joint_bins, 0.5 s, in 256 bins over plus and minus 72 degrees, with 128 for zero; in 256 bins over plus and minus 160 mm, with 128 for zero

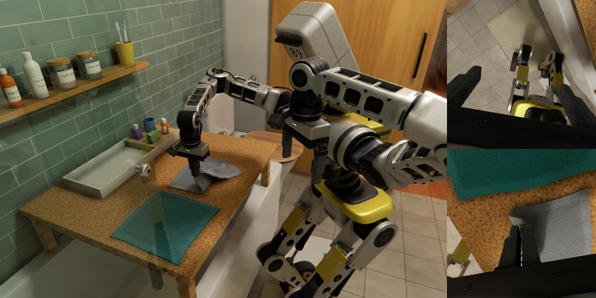R joints 112 49 -113 107 -77 82 12, 420 -217 98, -4 -2 -100, 68 -73 -1, 4. L joints 154 49 -107 121 -39 98 -111, 260 175 314, 0 0 -100, 0 -100 0, 110. Torso joints 309. Base. Camera 614 664 689, -29 -83 -49, -94 35 -4

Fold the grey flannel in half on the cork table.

117 127 127 99 124 124 101 1 128 128 128 128 128 128 128 255 128 128 128 128
